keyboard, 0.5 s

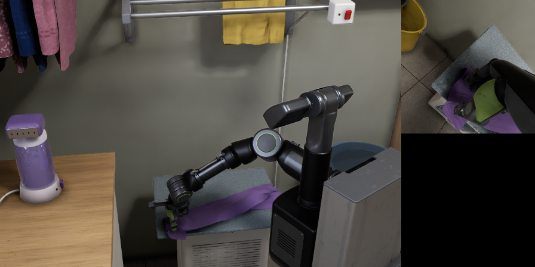R -100 1099 1301, 3 99 -17, -19 17 97, 37, tips 16 24 113, 26 77 114, 7 77 114, -12 47 61, -26 44 57. Camera 1149, 0 50 87, 100 1 0

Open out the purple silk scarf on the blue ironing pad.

> d6 r37 s9 i4 q1 j1 x2 thumb 0 1 0 middle 0 -1 0 ring 0 0 1
